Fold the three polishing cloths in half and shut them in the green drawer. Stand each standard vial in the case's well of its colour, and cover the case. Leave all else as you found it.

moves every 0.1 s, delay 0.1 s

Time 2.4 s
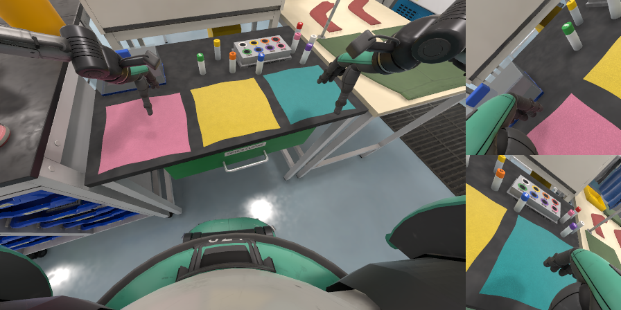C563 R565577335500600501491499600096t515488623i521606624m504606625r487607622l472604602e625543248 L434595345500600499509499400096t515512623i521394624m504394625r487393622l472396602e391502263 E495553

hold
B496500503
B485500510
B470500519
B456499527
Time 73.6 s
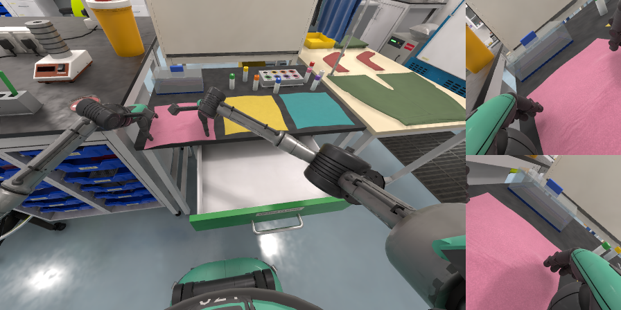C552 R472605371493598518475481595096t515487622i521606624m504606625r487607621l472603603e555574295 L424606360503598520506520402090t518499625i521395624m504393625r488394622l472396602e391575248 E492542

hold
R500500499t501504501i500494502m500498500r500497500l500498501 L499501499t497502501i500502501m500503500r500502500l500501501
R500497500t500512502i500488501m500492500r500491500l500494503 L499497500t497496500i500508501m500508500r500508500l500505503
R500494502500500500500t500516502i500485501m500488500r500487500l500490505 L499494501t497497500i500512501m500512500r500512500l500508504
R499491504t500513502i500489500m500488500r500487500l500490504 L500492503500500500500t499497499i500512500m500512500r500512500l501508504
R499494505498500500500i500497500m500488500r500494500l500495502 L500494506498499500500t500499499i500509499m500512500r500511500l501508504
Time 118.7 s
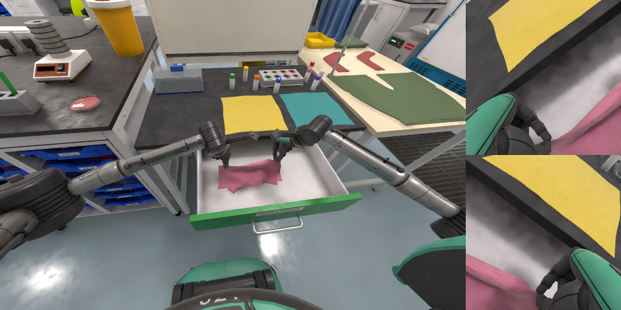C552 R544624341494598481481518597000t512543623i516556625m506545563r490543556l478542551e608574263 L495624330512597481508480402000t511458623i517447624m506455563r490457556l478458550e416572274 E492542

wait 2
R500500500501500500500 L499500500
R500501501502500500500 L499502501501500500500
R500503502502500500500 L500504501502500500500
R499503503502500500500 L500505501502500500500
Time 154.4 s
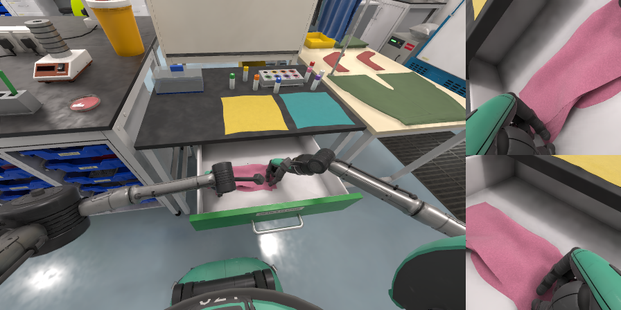C552 R538638324473593474466517593000t515536625i516556625m506543574r490540566l478539560e614574251 L489639310486597478513480403000t515463624i516443625m506457574r490460566l479461560e417579269 E492542

R505502501 Li499495501
R505503501
R506503501i499504501
R507503501
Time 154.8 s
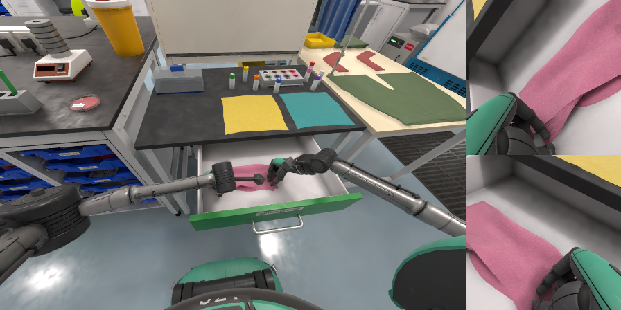C552 R539638325473593474466516593000t515536625i516556625m506543574r490540566l478539560e615573251 L489639310486597478513480403000t515463624i516443625m506456574r490460566l479461560e417579269 E492542

R506503501i499505501
R506503500 Li499495502
R507503500i499506502
R507503501
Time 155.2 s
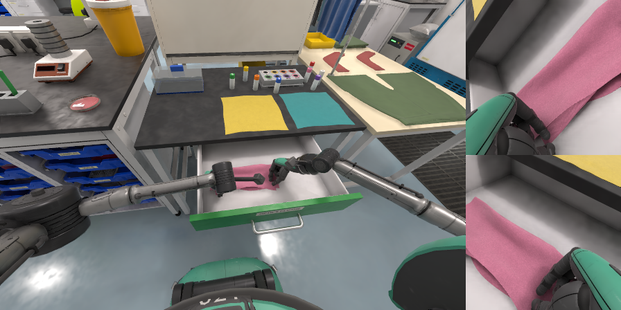C552 R542638325473593474466516593000t515536625i516556625m506543574r490540566l478539560e615572251 L489639310486597478513480403000t515463624i516443626m506457574r490460566l479461560e418579270 E492542

R507504501i498506502 L499502500
R507504501
R506504501i498507502
R506504501
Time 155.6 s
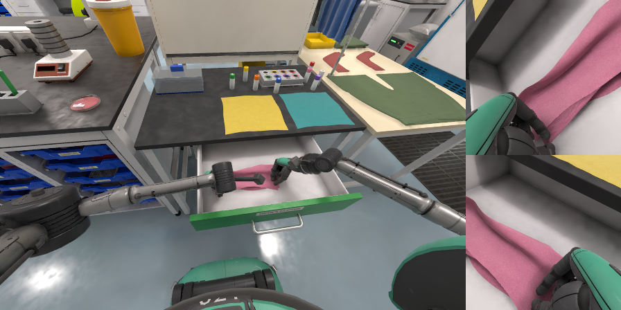C552 R543638326472592474466516593000t515536625i516556626m506543574r490540566l478539560e616571251 L489639310486597478513480403000t515463624i516443626m506457574r490460566l479461560e417579270 E492542

L499501500
Ri498508501 Li499495500
L499502501
hold
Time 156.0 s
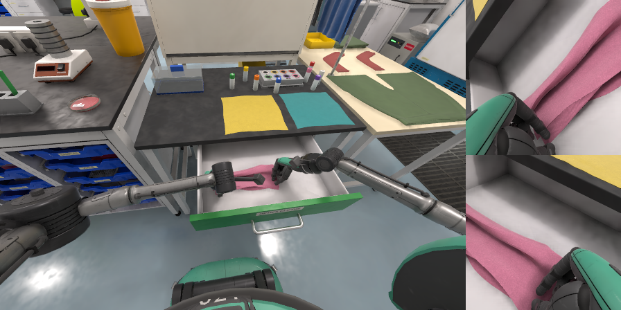C552 R544638326473592474466516593000t515536625i516556625m506543574r490540566l478539560e616571250 L489639310486597478513480403000t515463624i516442625m506456574r490460566l479461560e417579269 E492542

Ri498508502
R503503500i498509502 L500500500i499496501
R502496500 L501493500
R502488500t501499500i498510502 L502484500t500504500i499493501
R501476501t500493500i497514500 L502474501t500510500i499491500
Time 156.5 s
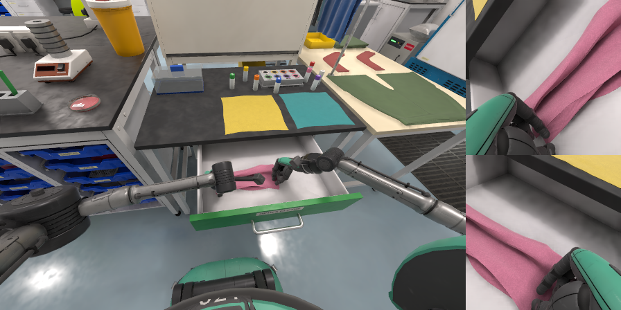C552 R544636325473593473466517593003t515536625i515564627m506543574r490540566l478539560e617569250 L489636310486597478513480403002t515464624i515438626m506456575r490460566l479461560e417578270 E492542

R500468501t500488500i499509499 L501467500t500515500i500489499
R501466501504501499500t500483499i500510498 L498465501505500499500t500517500i500486499
R502469501507503497500t500482500i501511499 L494467501509500498500t500518500i500484499e487488501
R504472503510504496500t500481500i501514500 L488468504512500497500t500518500i500483500e480487498
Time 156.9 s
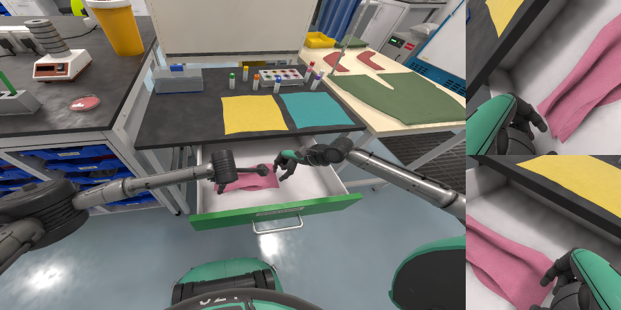C552 R545623326474594479469513594026t515519624i515576625m506543574r490540566l478539560e620561250 L488622311488598484513486402028t515482624i515422625m506457574r490460566l479461560e414574271 E492542

R506474507511505496500t500485500i500513500 L482470505513500497500t500513500e476487494
R507477509511505496500i500508500 L478473507513500497500
R508477510511504496500 L477475508513499497500
R508479510512504496500 L476478509513500497500
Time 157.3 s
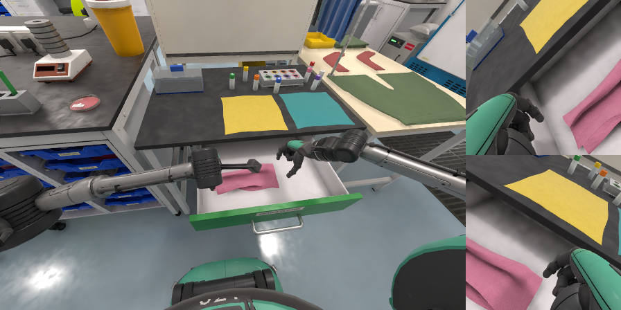C552 R547614330478597494475501597046t515505625i515589626m506543574r490540566l478539560e624552249 L481612314492600501512502401046t515495624i515411625m506457574r490460566l479461560e404569267 E492542

R507480510512504496500 L475479509513500498500
R506482510512504497500 L473481509512501499500
R506483510513504498500 L472483510512501499500
R506484510513504499500 L470484511512501499500e472484477
